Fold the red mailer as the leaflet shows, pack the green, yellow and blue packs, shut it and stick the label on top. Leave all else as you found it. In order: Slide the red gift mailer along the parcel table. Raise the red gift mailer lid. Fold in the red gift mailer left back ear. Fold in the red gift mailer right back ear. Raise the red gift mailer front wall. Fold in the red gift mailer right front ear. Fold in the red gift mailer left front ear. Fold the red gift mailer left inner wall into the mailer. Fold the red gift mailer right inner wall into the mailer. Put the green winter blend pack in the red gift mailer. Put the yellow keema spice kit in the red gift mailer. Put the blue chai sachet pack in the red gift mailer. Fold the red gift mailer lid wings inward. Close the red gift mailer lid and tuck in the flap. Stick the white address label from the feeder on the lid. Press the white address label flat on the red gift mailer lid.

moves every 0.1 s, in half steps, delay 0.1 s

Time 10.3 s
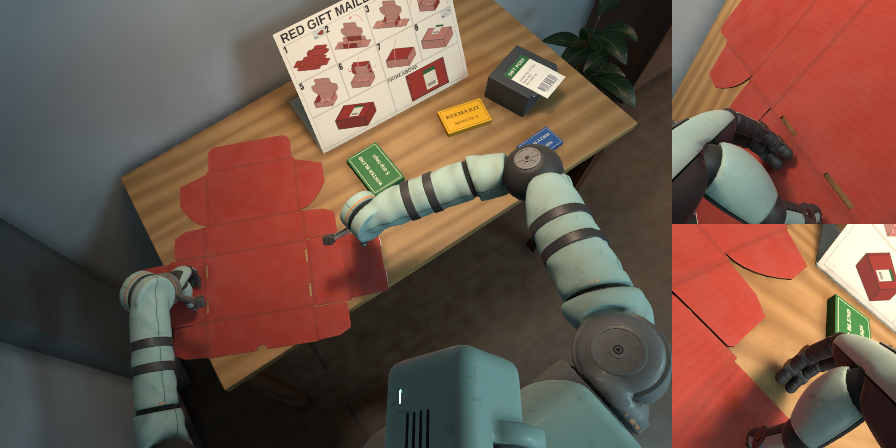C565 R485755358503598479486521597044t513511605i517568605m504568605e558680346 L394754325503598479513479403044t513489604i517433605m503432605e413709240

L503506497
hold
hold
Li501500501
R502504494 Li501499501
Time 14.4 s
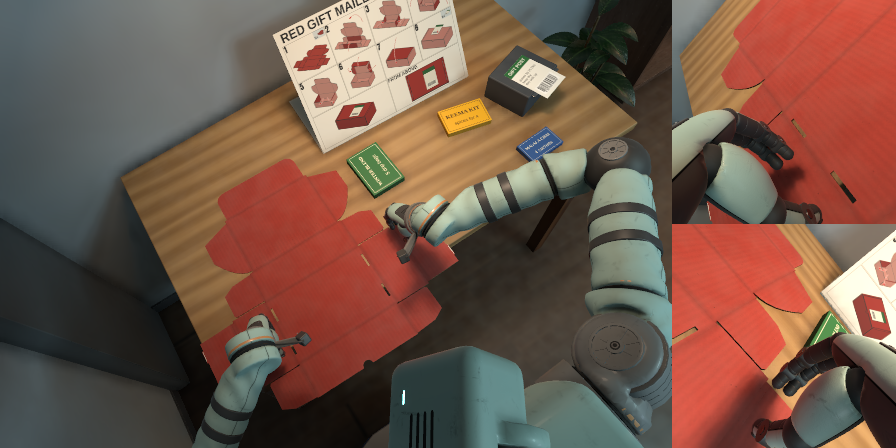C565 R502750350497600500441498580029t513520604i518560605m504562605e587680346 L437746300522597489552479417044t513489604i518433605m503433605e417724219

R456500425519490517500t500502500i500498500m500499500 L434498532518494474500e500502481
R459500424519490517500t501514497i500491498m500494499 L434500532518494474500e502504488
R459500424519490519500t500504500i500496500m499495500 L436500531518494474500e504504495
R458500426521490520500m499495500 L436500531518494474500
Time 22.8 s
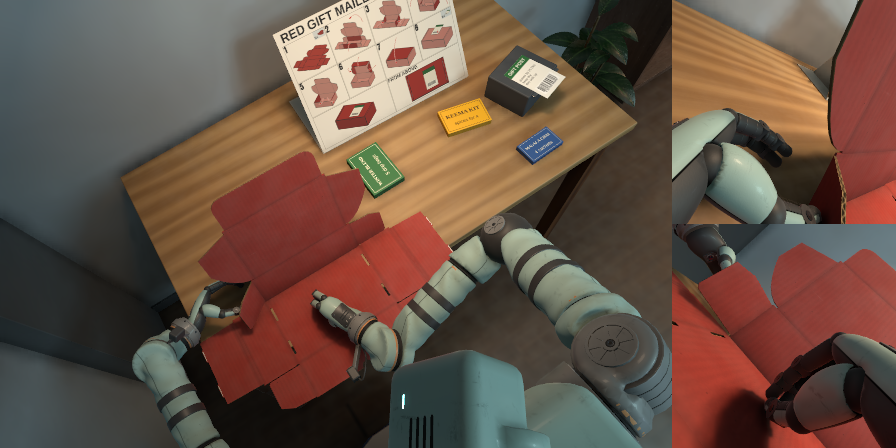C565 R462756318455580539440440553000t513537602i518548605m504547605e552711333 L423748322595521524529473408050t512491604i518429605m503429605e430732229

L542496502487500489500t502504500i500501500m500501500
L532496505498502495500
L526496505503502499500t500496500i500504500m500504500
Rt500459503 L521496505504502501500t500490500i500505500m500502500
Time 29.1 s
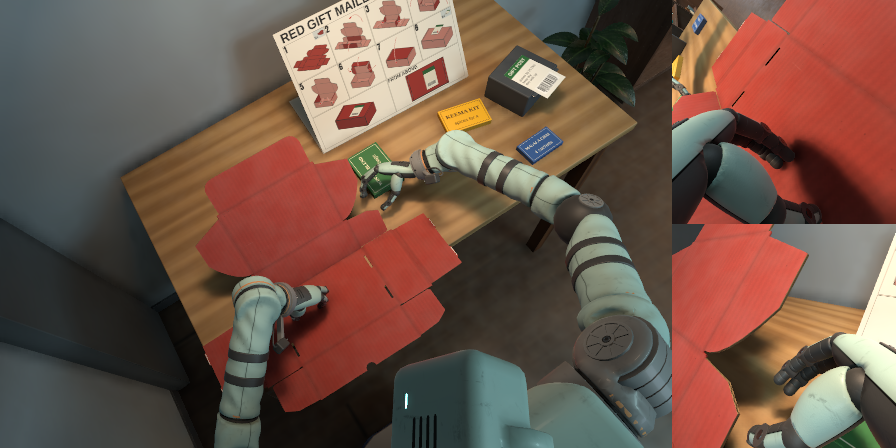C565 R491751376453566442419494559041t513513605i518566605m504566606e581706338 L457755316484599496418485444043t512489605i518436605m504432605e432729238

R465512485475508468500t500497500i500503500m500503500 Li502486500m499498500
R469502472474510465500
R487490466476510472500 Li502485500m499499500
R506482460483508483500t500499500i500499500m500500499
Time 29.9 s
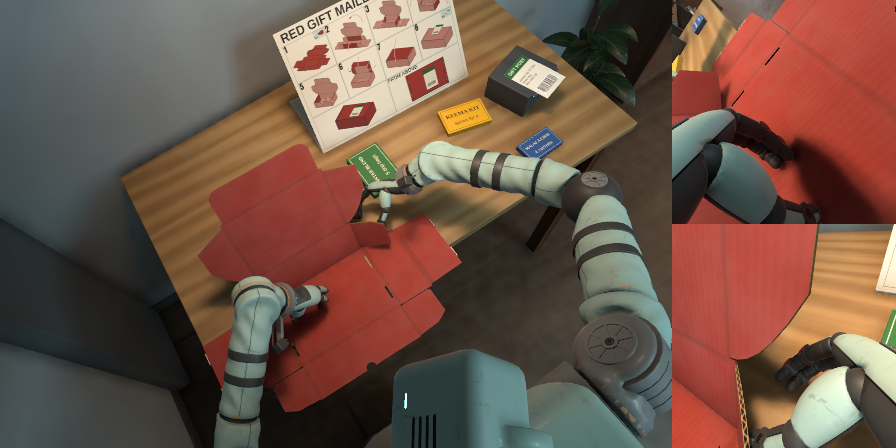C565 R489748360457556429432531566047t512510605i518570605m503569605e585696342 L456755316484599496418485444043t512489604i518435605m503431605e432729238

R482496462482510509500t502495499i500501500m500502500 Li502483500
R481496470490504509500t502497499m500499500e499510497 Lm501502501
R483496477497500508500t501502500i500498500 Li502482500
R484496484500498506500t501513500i500492500m500496500
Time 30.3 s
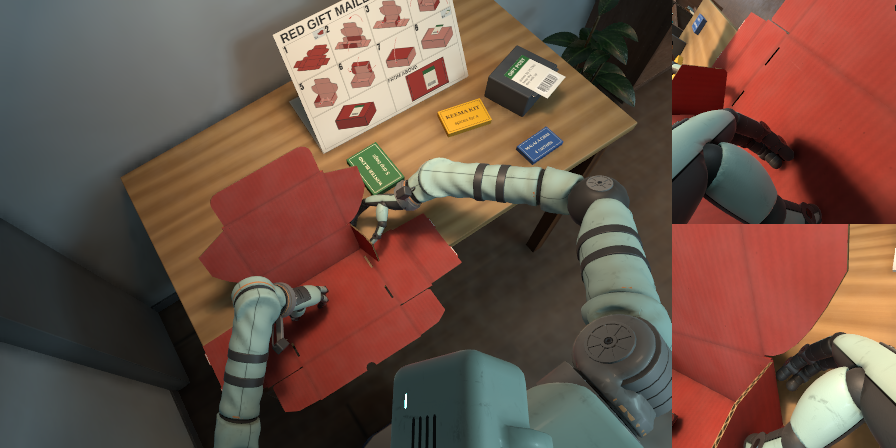C565 R485747353451547427433533566051t513507604i518570605m503570605e586698341 L456755316484599496418485444043t512489604i518435605m503431605e432729238

R488498487499502508500t501523497i500486498m500493499 Li501481500
R491500490497508508500t503534491i499479496m500488498 Li501481499m500503500
R493498489497512509500t504532488i499478494m500489497
R495498490496516511500t502518493i500486496m500492498 Li501480499
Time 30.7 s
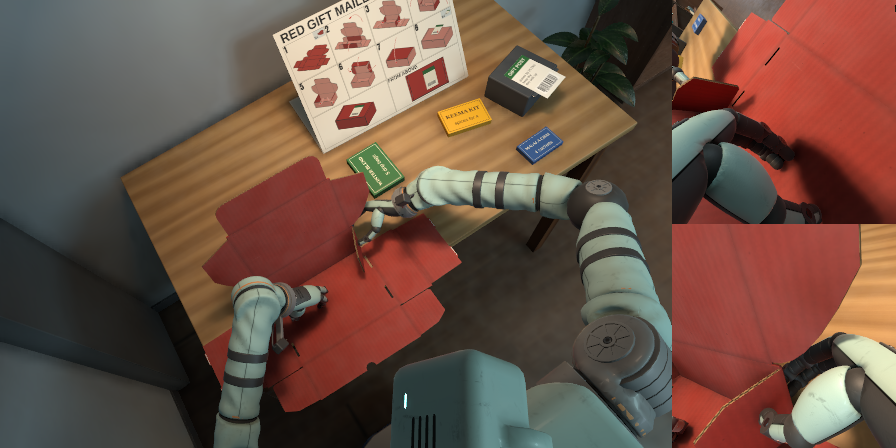C565 R482747351444542429434529569009t514536599i517555603m503559603e588700340 L456755315484599496418485444043t512489604i518434605m503433606e431729238

R494500492496520511500t500504500i500489498m500493500 Li501480499
R493500491496522511500t499496503i500494499m500497501 Lm500499500
R489500490495524513500t499495503i500496500m500498501 Li501479499
R486502491495528513500m500499501
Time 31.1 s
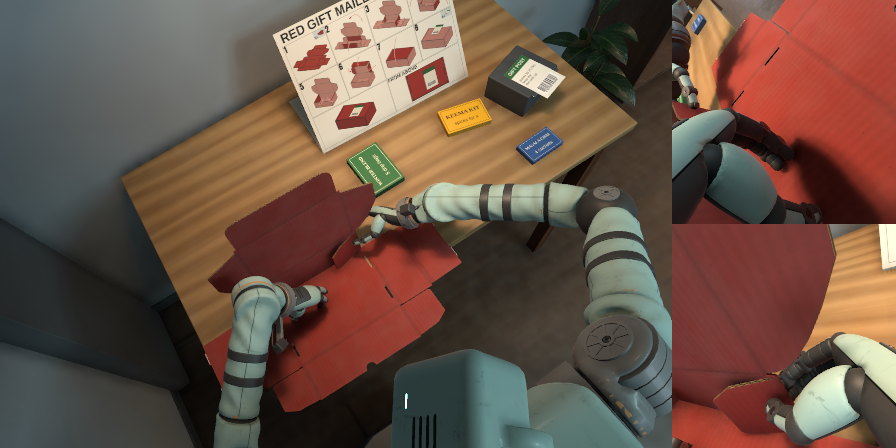C565 R481747349430535438444526578006t513533601i517551603m503553603e591703338 L456755315484599496418485444043t512489604i518434605m503433606e431729238

R486502491497526509500t500501500i500499500
R487502493498520506500t501501500i500503501m500502501
R490500499501516503500t501497502m500501501 Li502479498
R492500499504514499500t501504499i500496499m500498499
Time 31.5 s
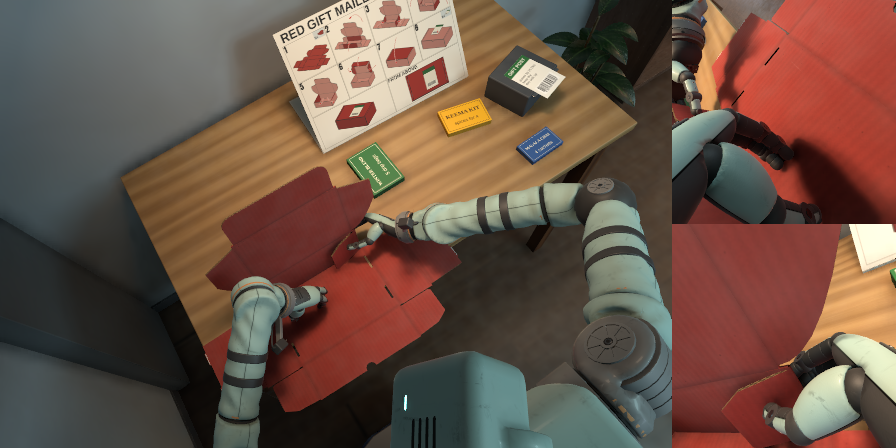C565 R478747348419530450456524586010t513531602i517554604m503555605e588695342 L456755315485599496418485444043t512489604i518433605m503433606e431729238

R495500502503508497500t502512496i500489497m500494498
Rt502514495 Li501478498
R503496499501488498500t500504499i500497499m500499500
R510494501500470494500t499495501i500503500m500503501
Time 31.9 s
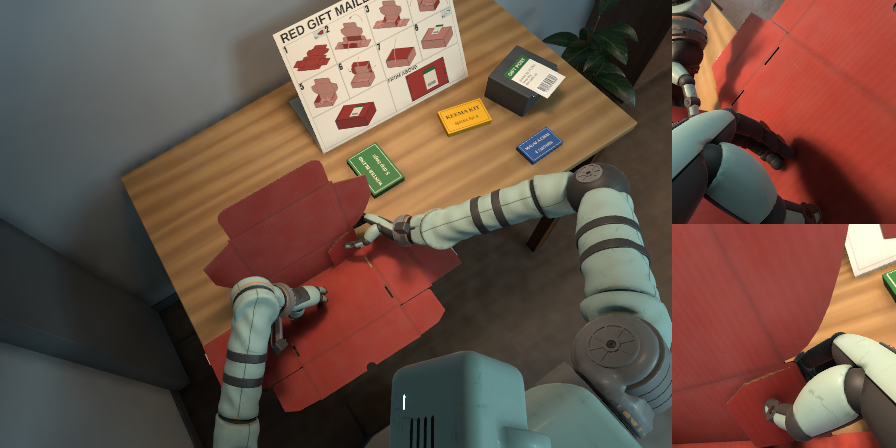C565 R478747348421532448453524585004t513535602i517551604m503552604e586693343 L456755315485599496418485444044t512489604i518433605m503432606e431729238

R522496510502458488500t500496501e536586458 Lm500500499
R531496519511454481500t500496501i500502500e510546478
R532494524514454479500
R543490534506462483500t500498500i499500500m500501500
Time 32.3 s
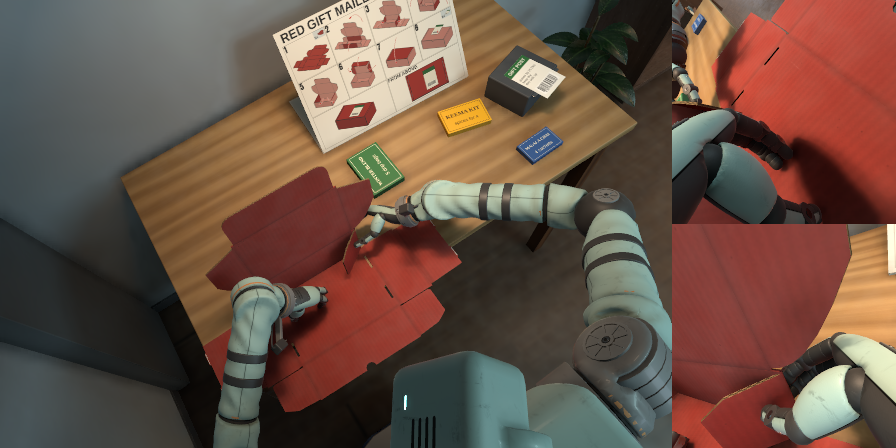C565 R484746351444545430433526570013t513530603i517556604m503556605e589703338 L456755315485599496418485444044t512489604i518433605m503433605e431729238

R560478534504478489500t500490501i500507501m500507500
R574454507520502497500t500483501i500515501m500513500
R571442474538516501500t500492501i501505501m500503500
R548454455544510501500t500492501i501505500m500504500 Li501478498
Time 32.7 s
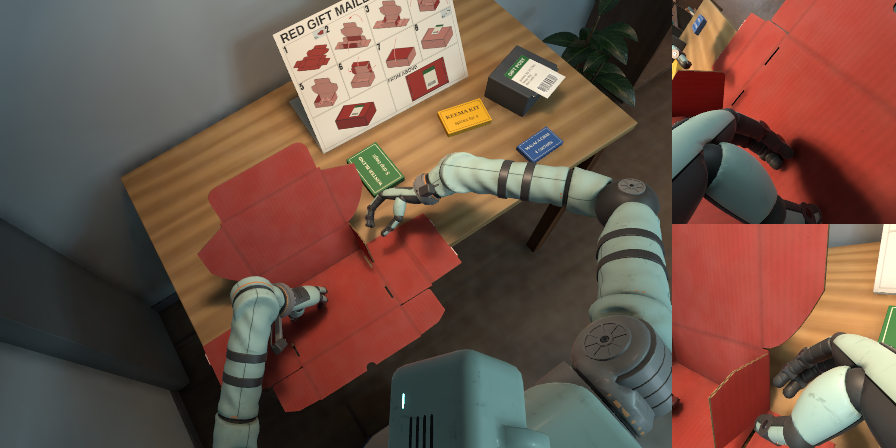C565 R500738352448561440434515573034t513518604i518565606m503563605e603691338 L456755315484599496418485444044t512489604i517433605m503433605e431729238

R524468449543500498500t500495501i500503500m500504500
R503482442542492494500t500493500i500506500m500506500
R487494434548484489500t500498500i500501500m500501500 Lm500500501
R477502433551480486500t500496500i500501500m500501500
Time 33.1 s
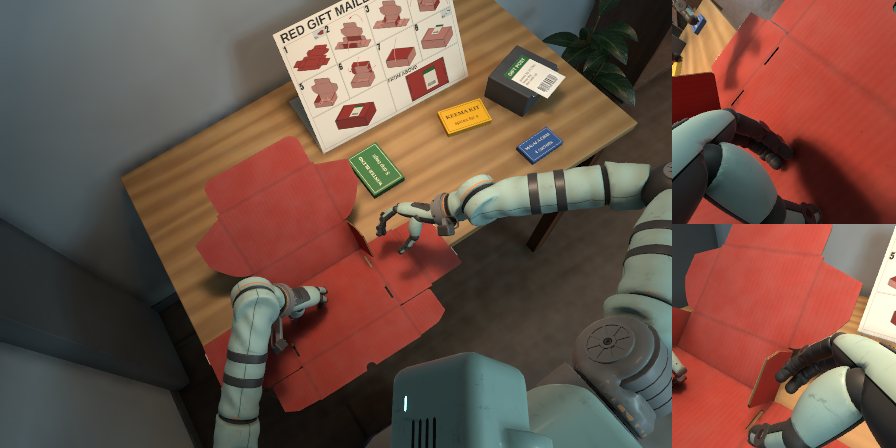C565 R501735341454579458430496571044t512512605i518569606m503568605e608683337 L456755315485599496418485444044t512489604i518433605m503432605e431729238

R475504432554480485500t500499500i500498500m500499500
R473508425554480491500
R470514417553478500500t500501500i500499500
R466520410547476510500i500499500m500499500 Li502479499
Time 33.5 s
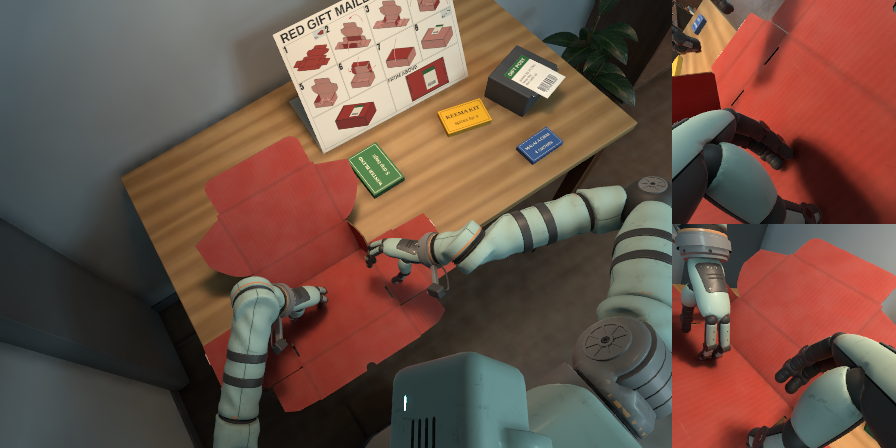C565 R495738325464592488419475553044t512511605i518568606m503567605e601697336 L456755315485599496418485444044t512489604i518433605m503432606e431729238

R464526405539474522500
R464530405534472531500t500502500i500498500
R466532405530472534500t501507499i500496499m500498499
R467530408529474533500t500503500i500498500m500499500
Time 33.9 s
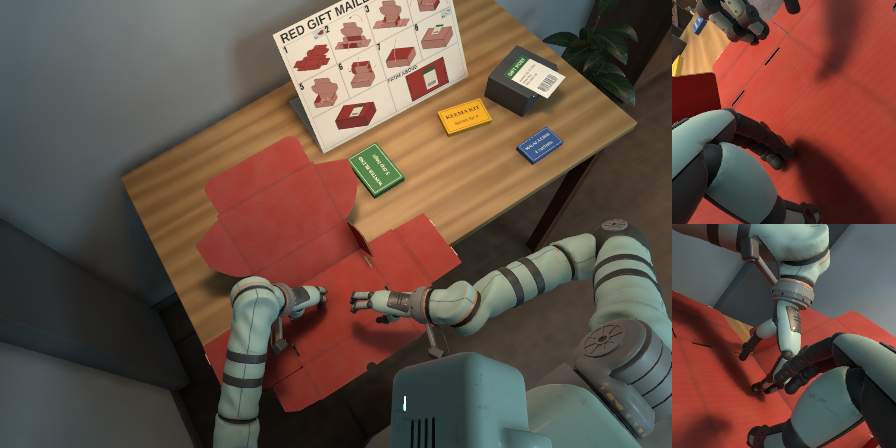C565 R486744304446584504419447526039t513514604i518566605m503566605e597720324 L456755315485599496418485444043t512489604i518433606m503432606e431729238

R470528417525476530500t500499500e489566435
R479520444518484521500e492540457
R492508476507492509500e496516482
Li501478497
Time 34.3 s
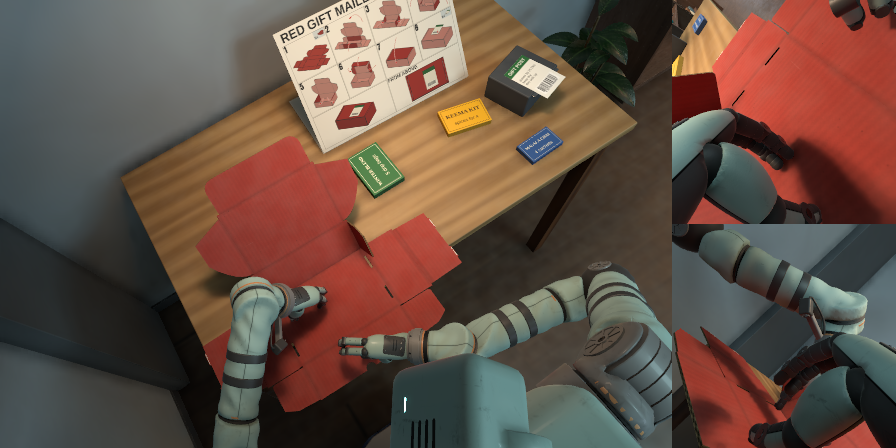C565 R481748291433574508426433508039t513514604i518565606m503566605e596730314 L456755315485599496418485444044t512489604i518433606m503432606e431729238

R501498504500500500500
hold
L498522499
L493522502 B498498500
L486522504 B495496500
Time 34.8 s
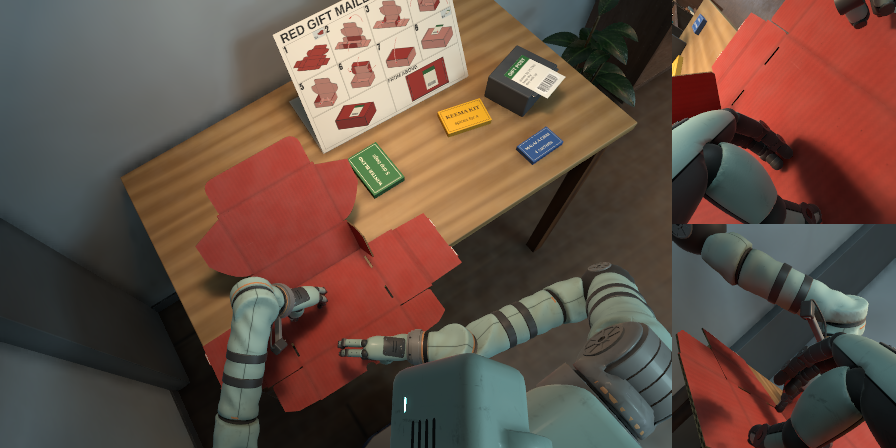C565 R481748291434574508426433508039t513514604i518565606m503566605e596730314 L455755315485599496418486445044t512489604i519431605m503432606e432729238

L482522504 B492495499
L479522505i500480498 B491494498
L476522507 B490492498
L473522510496496505500i501481498 B489492499
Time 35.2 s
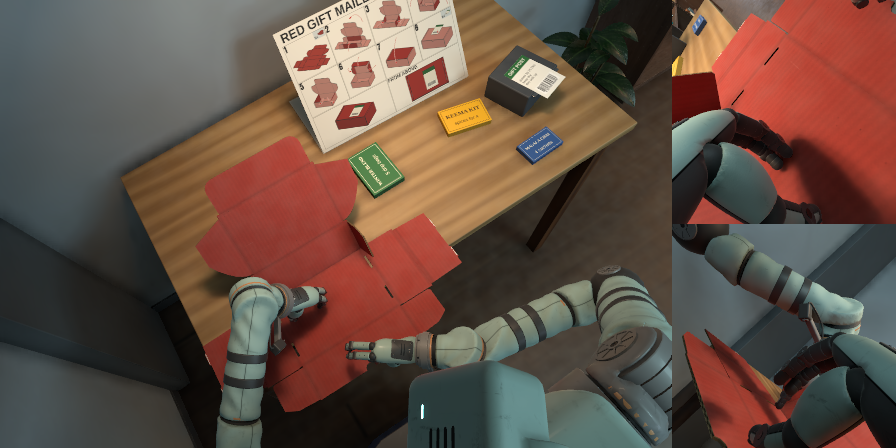C565 R487748289434574508426433508039t513514604i518565606m503566605e601730312 L456755315485599496418485445044t512489604i518432605m503433606e435727238

L473520510 B488492499
L474520508 B489492499
L475520506 B490493499
L478520507i501480499m500499500 B491494499
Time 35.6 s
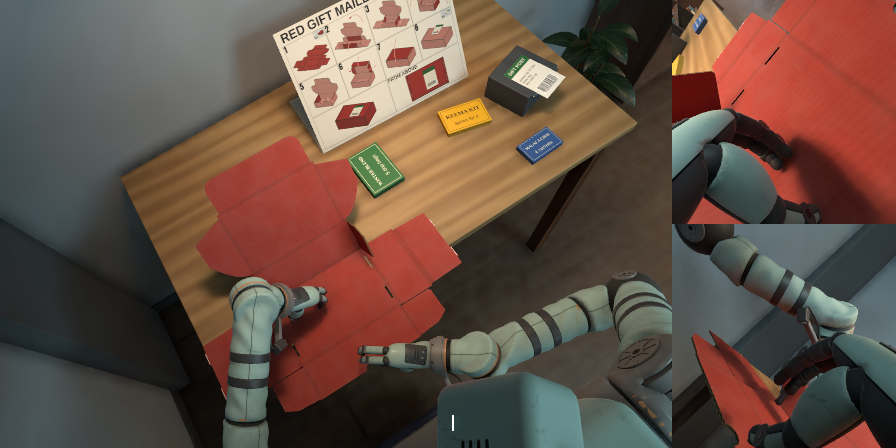C565 R492748287433574508426433509039t513514604i518565606m503566605e606730310 L456755315485599496418485444044t512489604i518432605m503433605e439725237

L483520505 B493495499
L489520502 B496496499
Li501480499 B498498499
hold
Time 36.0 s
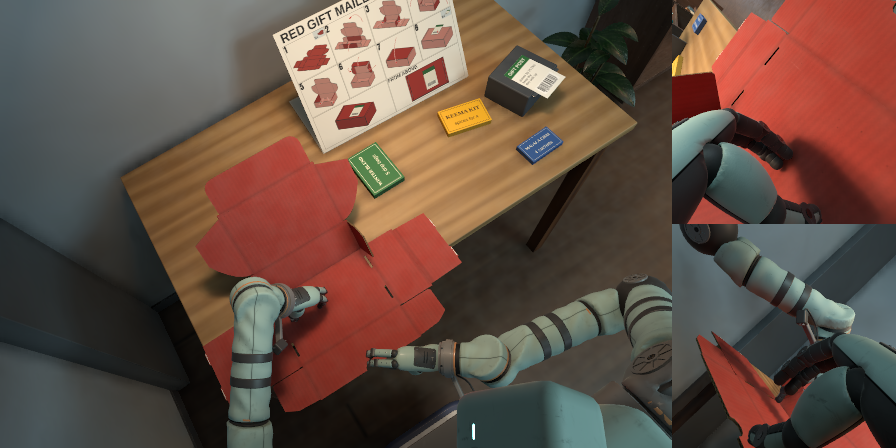C565 R494748287433574508426433509039t513514604i518565606m503566605e609730309 L456755315485599496418485444043t512489604i517434605m503432605e441724237

hold
R497518503 L499506502500500500500
R496536505 L499512502i501478498
R495540507 L502520501
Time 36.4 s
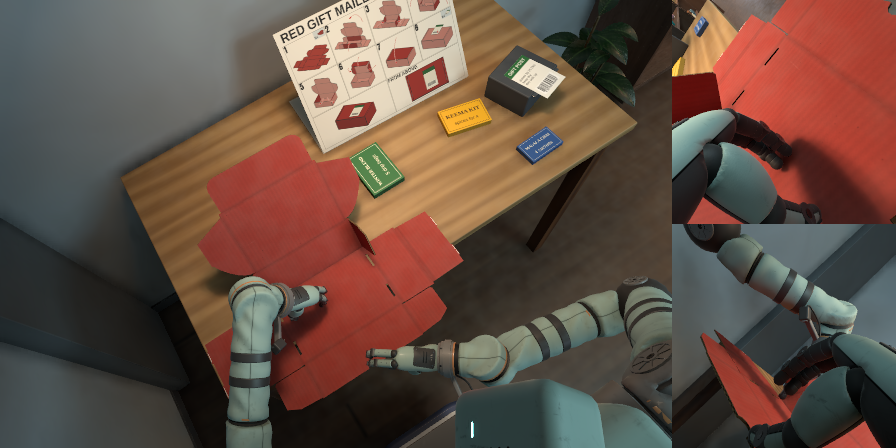C565 R494752287433574508426433509039t513514604i518565606m503566605e610731306 L456755316486599497418487445048t512489604i518425606m503432605e440725237

R495538507 L503526497i500489498
R488516521 Li500490498
R480492538 L500526500i501491499
R481472536 Li502492499
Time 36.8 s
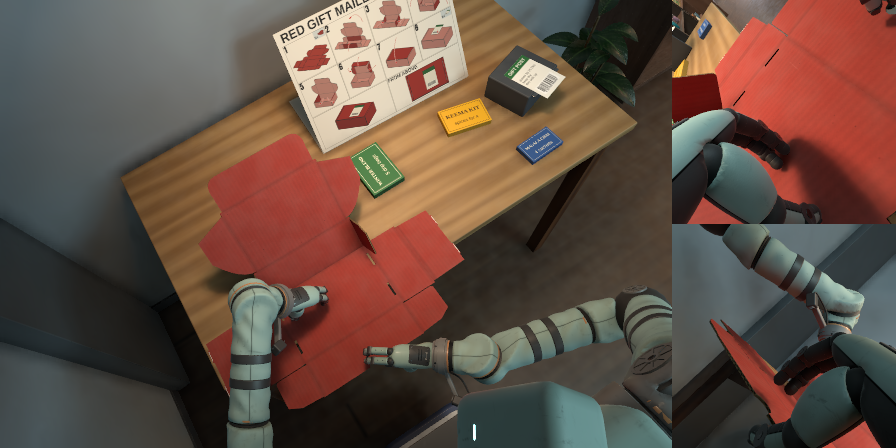C565 R491756291433574508426433509040t513513604i518565606m503566605e608732306 L456755316487599498418488445047t512489604i517426605m503432605e441725236

R484460526e481474542 Li502493500
R485456524500508500500e481478536 L499524497i501494500
R484454528500516500500t495502500i500499500e480490521 Li501495500
R480458533502522501500t495511499i500494499m500498499e477504505 Li502496500
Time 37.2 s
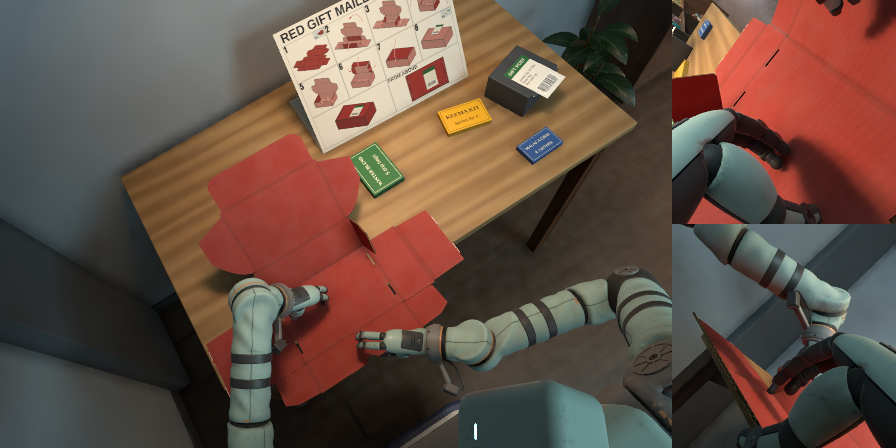C565 R489747296434574512427433514047t518506604i518565606m503566605e604728313 L456755316487599498418489444047t512489604i517427605m503432605e441725236

R477464541502528501500t496522498i500489498m500494499e471516492 Li502497501
R474472544500530500500t497532493i500483496m500491498e468522482 Li502498501
R474478544500532500500t499531491i500484495m500491498e464526475 Li502499501
R477488541502536501500t499519495i500494498m500496499e462532463 Li502499501
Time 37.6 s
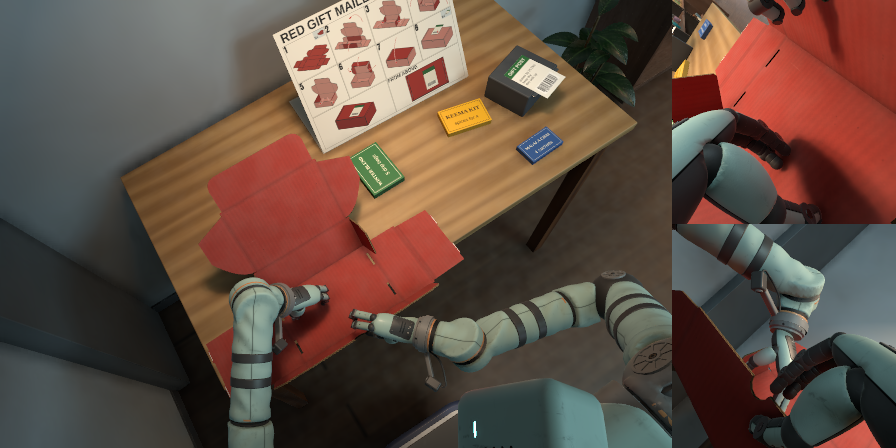C565 R483741306439574528433433532009t517531601i518547601m503556603e597732310 L457755316487599498418489444046t512489604i518428605m503432605e441725236

R480496538502538501500t496489503i500512504m500502502 Li502500501
R481504536501538498500i500514504 Li502501501
R482512534501538498500t494485504i500509503m500501502 Li502502501
R483520530500538500500t495491502i500501501 Li502503501
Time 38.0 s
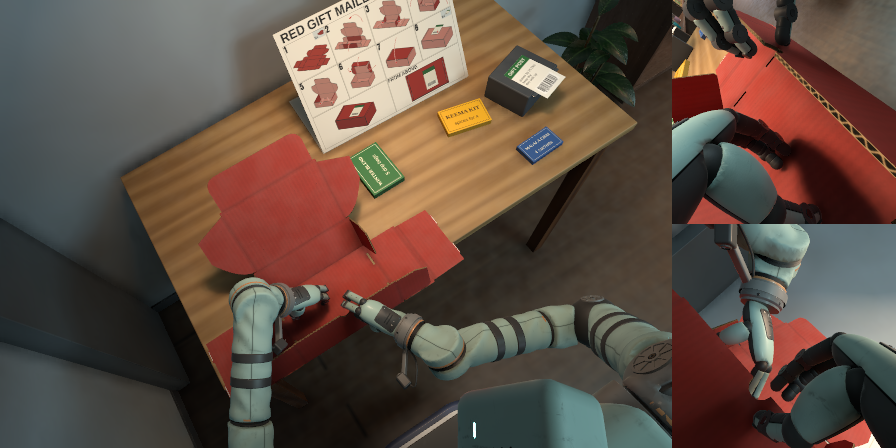C565 R480742313448575542442433547027t515520605i518560606m503559605e588740299 L457755316488599498418489444046t512489604i518428605m503432605e441725236

R484522526502536501500t495495501i500498500 Li502504501
R490514518502522501500 Li502504501
R498504506500504500500t496497500i500501500m500502500 Li502505501
R505494493500484500500i500501500e522490529 Li502506501
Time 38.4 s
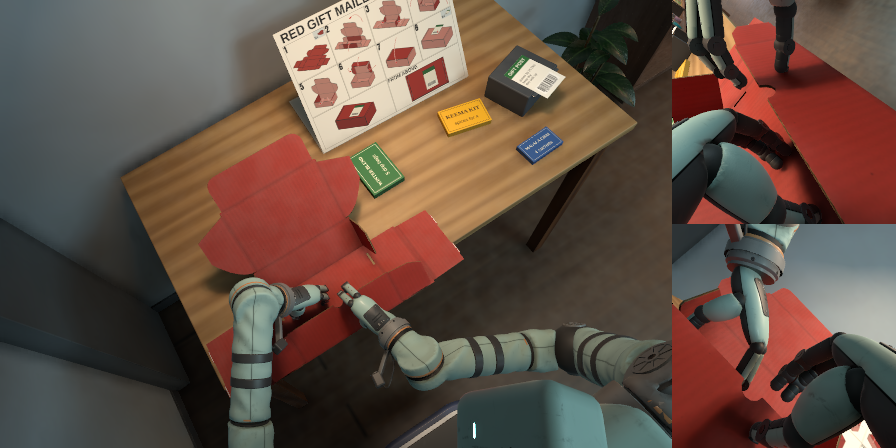C565 R479744317456575550451433556030t512516605i518558606m503558606e582743291 L457755316488599498418489444046t512489604i518428605m503432605e441725236

R510484482502470501500t497498500i500502500e539480552 Li502507501
R515482476500462500500t498498499i500502500m500502500e547474559 Li502507501
R515486469500460500500t499500499e548468557 Li501507501
R516490465500460500500t500499499i500503500m500503500e546464556 Li501507501
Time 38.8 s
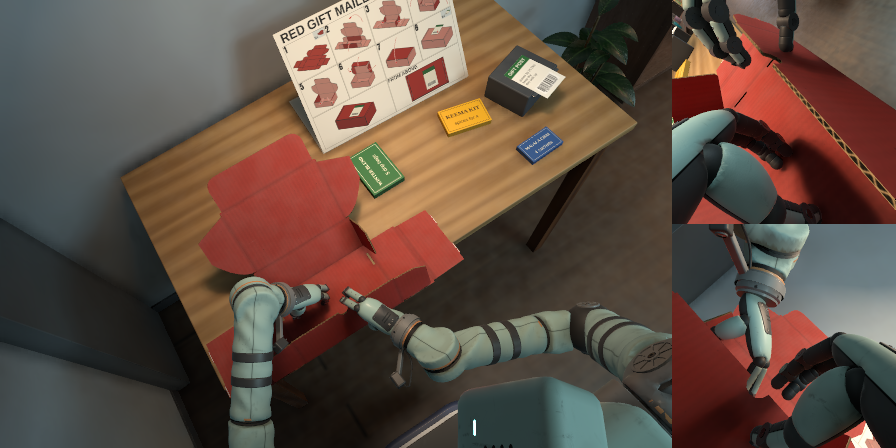C565 R482741310443574536437433540035t510514605i518561606m503561606e591738302 L457755317488599498418489444045t512489604i518430606m503432605e441725237

R519494464500460500500e545460554
R532502464499462497500t501498499i500504499m500503499e554458546 Li501508500
R549504469495466496500e566452542
R576500484491472495500t502498500i500503500m500503500e587438541 Li501508500
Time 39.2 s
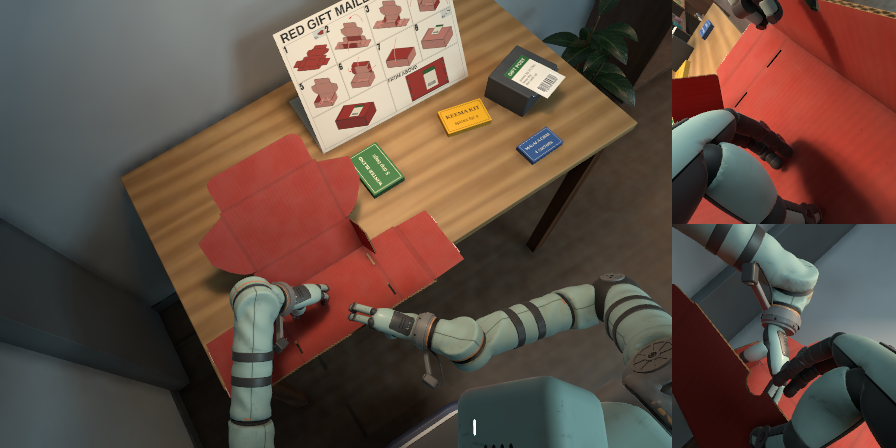C565 R489741304438575521429434525039t511512604i518564605m503564605e603729312 L457755317488599498418489444045t512489604i518431606m503432605e441725237

R597496500488476492500i500503500m500504500e606420537
R603498509484480490500e610408526 Li501509500
R596504510479484493500e600410510
R572514513472488496500e577436493
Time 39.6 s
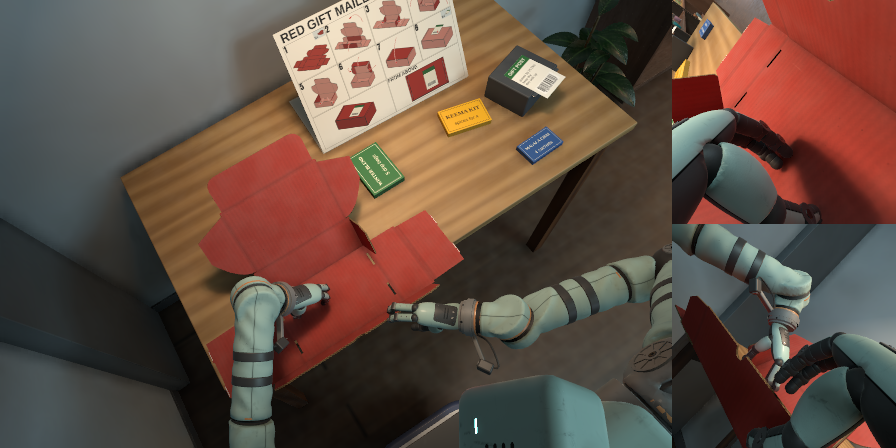C565 R512742305440580501422441523044t513511604i518567605m503568605e625711317 L457755317488599498418489444045t512489604i518431605m503432605e441725237

R547526517464494500500e553466483 Li501509500
R533532520461498501500
R529534519461498501500
R529536519463500502500 Li501510500
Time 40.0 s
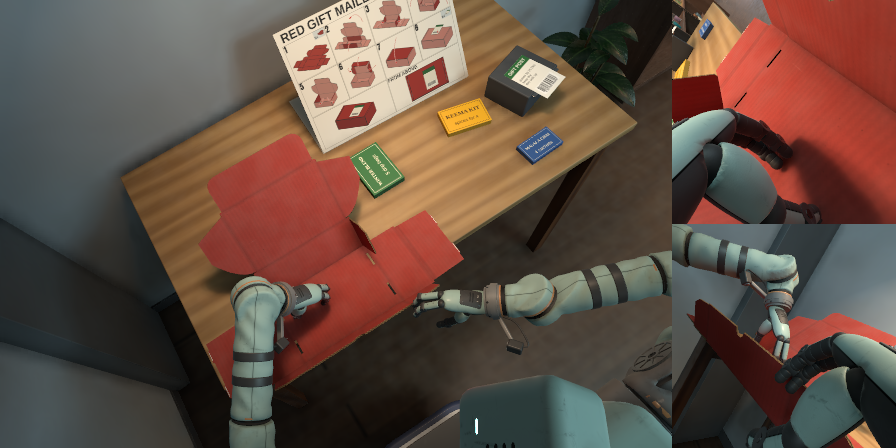C565 R520748308439577480422448535044t513511604i518567605m503568605e634707313 L457755317488599498418489444045t512489604i518431605m503432605e441725236

R529536519463500502500
R529534521461500501500
R525532519464500500500
R513520511478500501500 Li501511500
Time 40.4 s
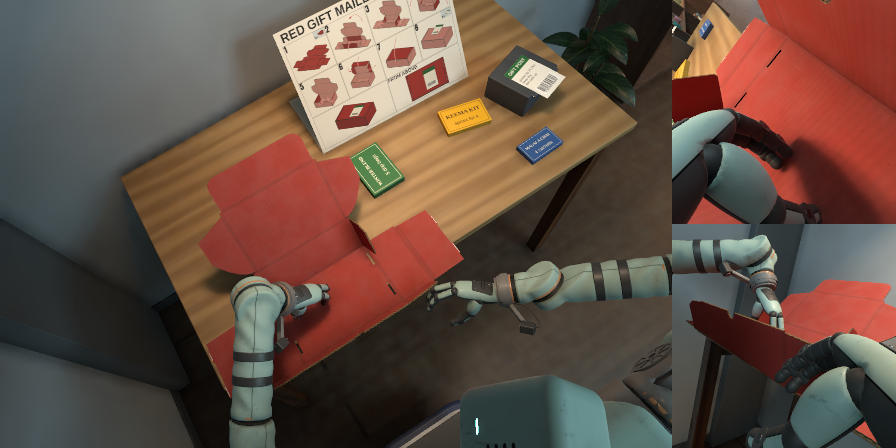C565 R526756312438567459423458548044t513511604i518567605m503568605e636707310 L457755317488599498418489444045t512489604i518431605m503432605e441725236

hold
R499498497 Li501511499
hold
hold
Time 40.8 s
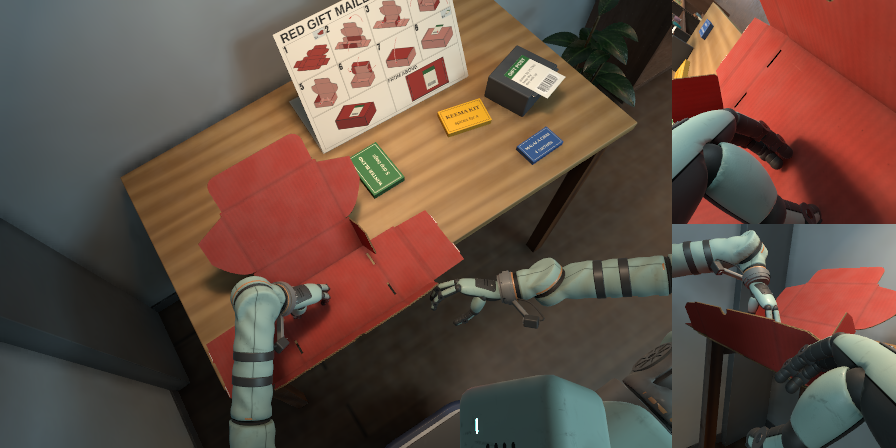C565 R527756313437565457424459550044t513511604i518567605m503568605e637707309 L457755317488599498418489444045t512489604i518431605m503432605e441725236

R491490518501504496500
R485480537500510494500 Li501512500
R480478540500516489500
R475478536500520487500
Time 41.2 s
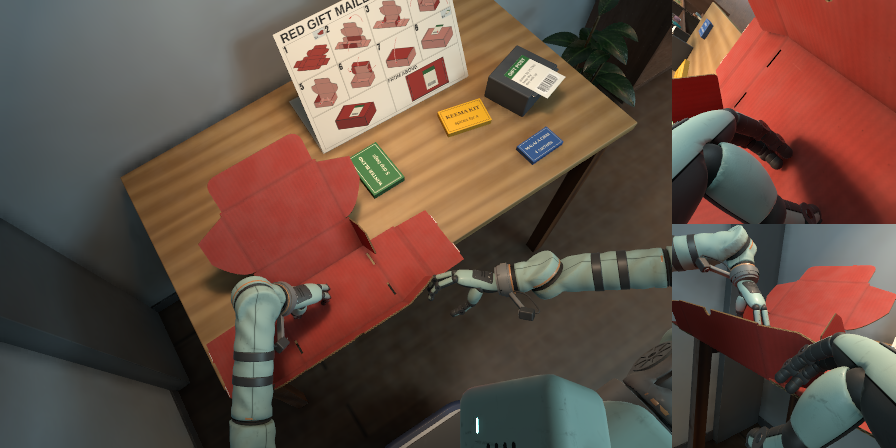C565 R524753320438569463426464557044t513511604i518567605m503567605e635704313 L457755317487599498418489444045t512489604i518432605m503432605e441725236

R466478530500526483500
R460478524498532480500m500500501
R454476516499536478500
R451476506497536478500m500501500
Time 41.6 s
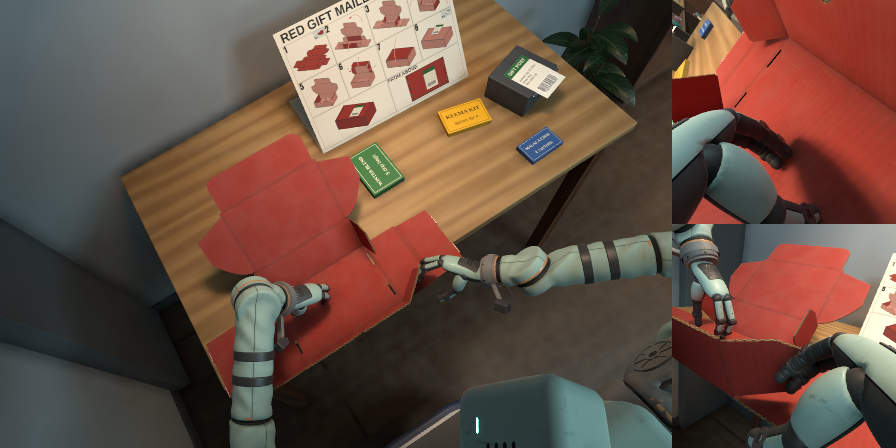C565 R516749325441577476438475574044t513511604i518566605m503568606e629703320 L457755317487599498418489444045t512489604i518432605m503432605e441725236

R453478496498536480500i500502500 Li500513500
R455482484502536482500t500498500i500504500m500502499e436552507
R461490473511542487500i500505500m500502500e430582482
R466496469522544493500t500499500e426606451
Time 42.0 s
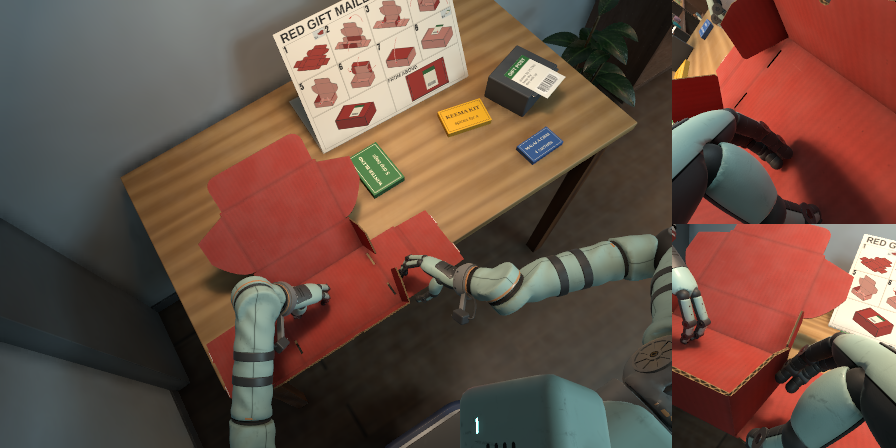C565 R507746322446584497459477589048t513509604i517570605m503569605e615715321 L457755317488599498418489444044t512489604i517432606m503432605e441725236

R474496472522536497500e439592445
R480498478520522498500t500502500i501498500m500497500e456560457 Li501513499
R486500485515506499500t501509500i500494500e476528479
R489500488511496498500t501519497i500487499m500494499e492504499
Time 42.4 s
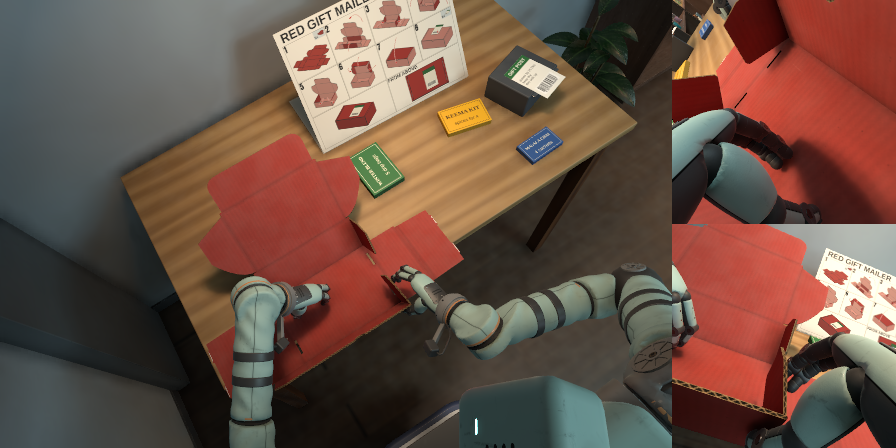C565 R504746319447584514470466589042t512513604i517568605m503567605e605728312 L457755317488599498418489444044t512489604i518432606m503432605e441725237

R491498488510490497500t503531492i500480497m500491498
R491498488509488499500t504533488i500478495m500490497 Li501512499
R491500488510488497500t502518494i500489497m500496499
R493498491508486496500t500508498i500491498m500494500 Li501506499
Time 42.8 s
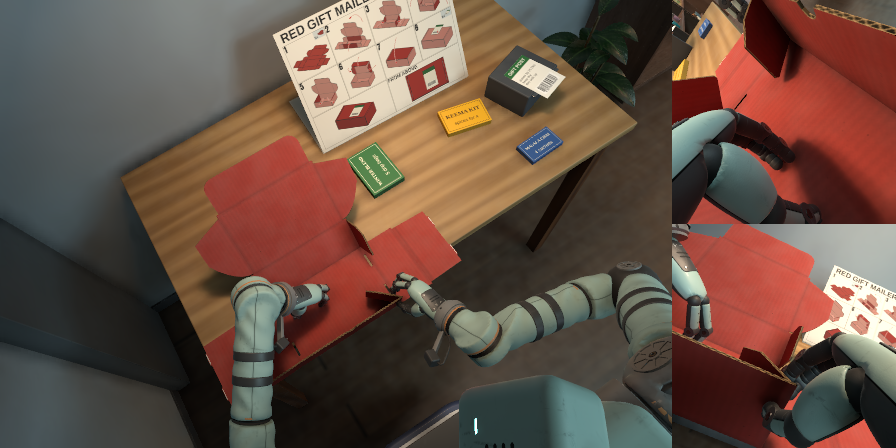C565 R503746317447584515463461585007t514535599i518552603m503558603e605727314 L457755317487599498418488444041t512489604i518437605m503433605e441725237

R491498490506486496500t499496502i500498500m500497501
R491498490508486496500t500492504i500501501m500499501 Li500503500
R491500488506486496500i500502501m500500501 Li500500501
R491500488505486493500t500498502i500501501 Li500498501
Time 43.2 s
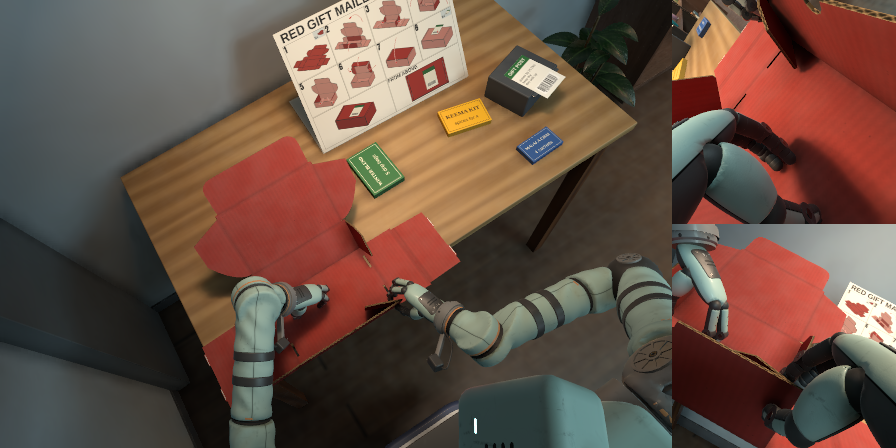C565 R502746314449585514452459577015t513527603i518553604m503556604e605724317 L457756317486599498418487444039t513489605i518440604m503434604e441725236

R493500491505486493500t500503499i500499500m500499500 Li500497502m500497502
R493502491505486493500t501506498i500497499m500498500 Li500496502m500496502
R494502492505488493500t502511496i500493498m500497499 Li500494502
R494500492504490495500t502510497i500493498m500497499e495486515 Li500493502
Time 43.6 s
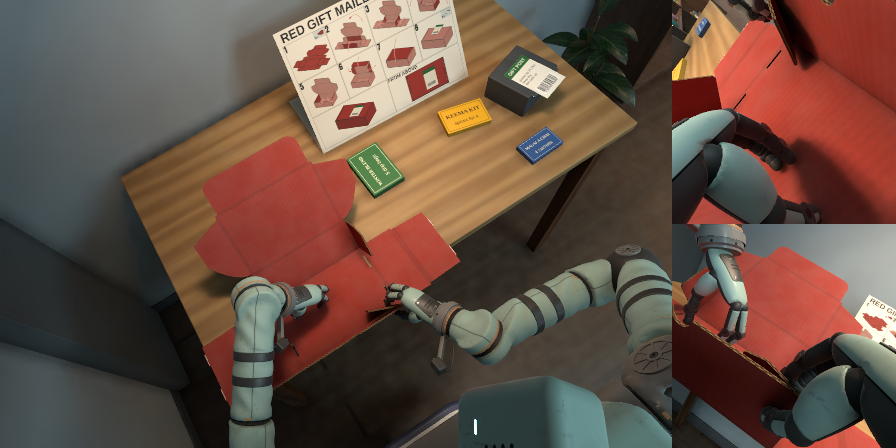C565 R501747313451586512444458572009t513531602i518552604m503554604e604721320 L457755316486599498418487444040t513489605i518439605m503434605e441725236

Li500492502
R497498501498502499500t501506498m500498500 Li500491501m501496501
R504496512491520507500t500501500i500499500m500500501 Li500489501
R510494525484538516500t500499500i500501500m500501500 Li500488501m501496501
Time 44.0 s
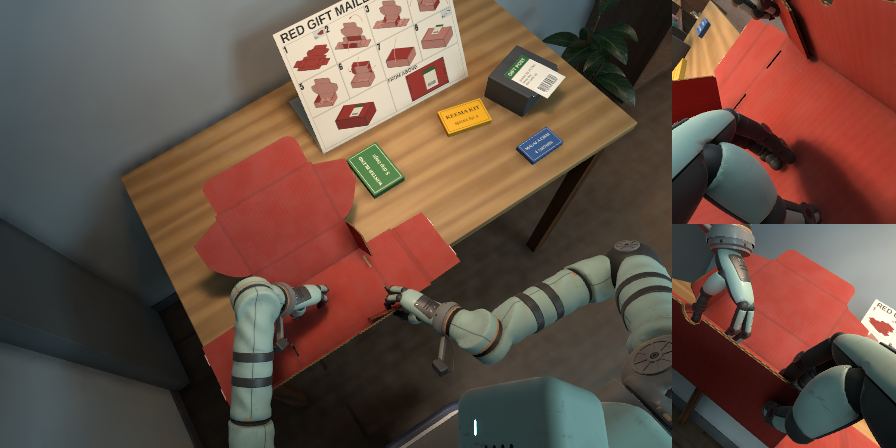C565 R501747313450586512447459575005t514533602i518550603m503552604e604722319 L457755316486599498418487444041t513489605i518438605m503432605e441725236

R516494533478546514500t499498500i500502500m500503500e505540457 Li500487501
R521496537476542508500t499501500i500499500m500501500 Li500487501
R535488538482522502500t499502499i500499500 Li500486501
R545478535491498495500t499501499i500502500m500502500
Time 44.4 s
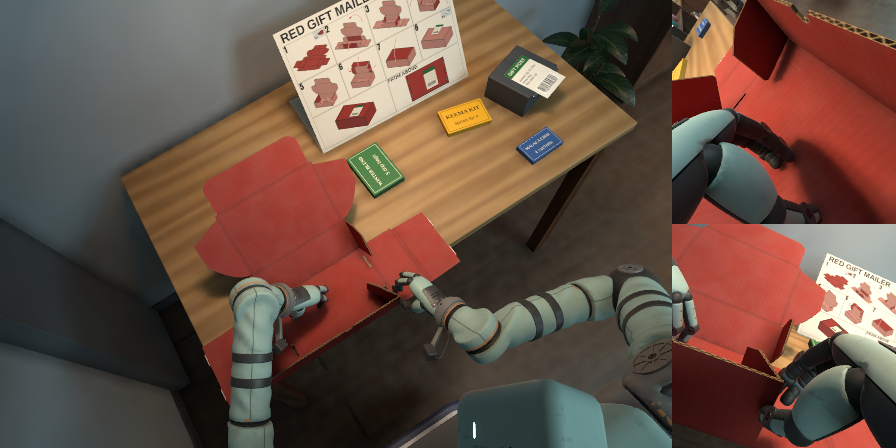C565 R507745321448584513472469591009t513530603i518550604m503553604e607727313 L456755316487599498418488444042t513489604i518437605m503431605e441725236

R534476529498474489500t500490501i500510501m500509501 Li500485501m501498502
R519476524499456485500t500493502i500505501m500504501e544392568 Li500484501m501499502
R509474522499448485500t500489502i500509501m500507501e536378568 Li500483500
R507472522500446483500t500494501i500504501m500502501 Li500482500
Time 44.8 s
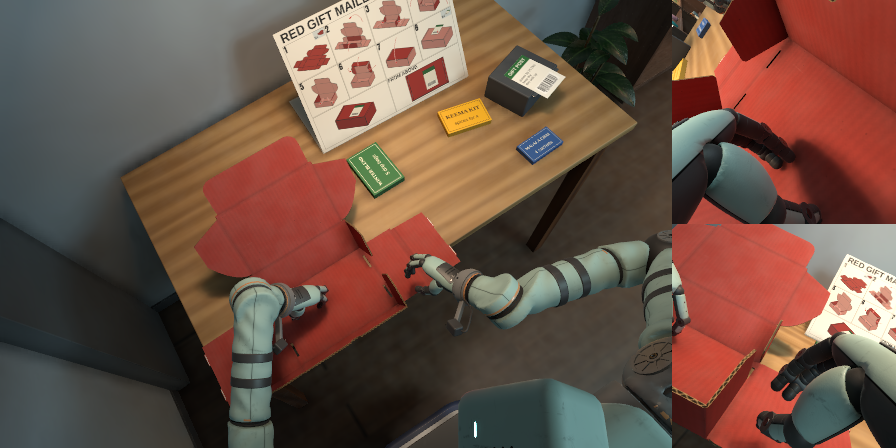C565 R513739326457590496441476577027t513521604i518560605m503561605e617706325 L456755316486599498418488445042t513489604i518437605m503431605e441725236

R508472520500446483500t500490500i500509500m500507500 Li500481499
R506472519500446483500t500497500i500501500m500501500 Li500480499
R503474520500446483500t500494500i500504500m500504500 Li499479499m501500501
R498476523503446486500t500497500i500501500m500502500
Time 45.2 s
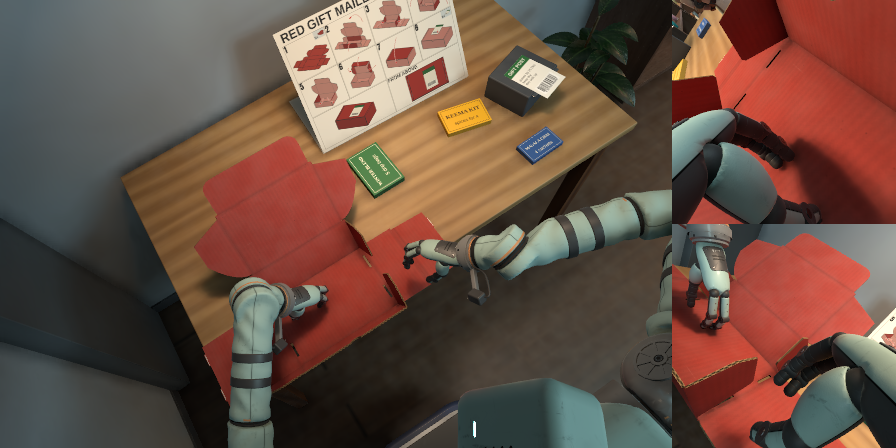C565 R515735329471594483416484551036t513515604i518564605m503564605e619683333 L456755316486599498418488445043t513489604i518435605m503431605e441725236

R487478525507448487500 Li499479499m501500501
R476482526512448489500t500501500i500499500m500499500
R462488525518448491500 Li500478499m501501501
R453492526523450495500t500502500i500498500m500498500
